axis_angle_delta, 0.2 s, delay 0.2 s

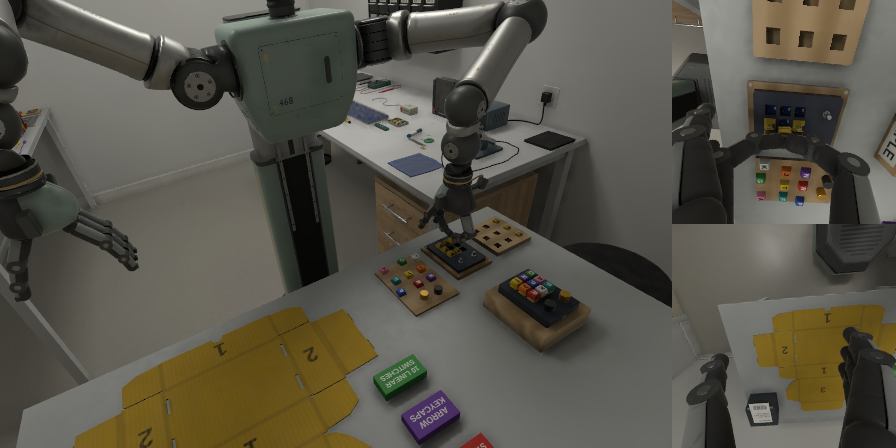R 420 -526 262, 0 0 -100, 0 100 0, 126, tips 0 -75 145, 23 74 147, 0 74 147, -23 74 147. L 467 181 48, 0 0 -100, 100 2 0, 0, tips 0 10 129, 23 -82 143, 0 -8 131, -23 -84 143. Base. Camera 998 -339 603, -76 33 -56, 46 88 -10

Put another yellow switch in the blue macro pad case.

right position: 0.0 0.0 0.0; rotation: -0.69 -0.68 0.23 0.1
left position: 0.0 -0.1 -1.5; rotation: -0.92 -0.29 -0.26 0.2; thumb: 0.0 -0.6 -0.4; index: 0.0 0.3 0.2; middle: 0.0 1.0 -0.6; ring: 0.0 0.0 0.0
base: 0.0 0.0 0.0
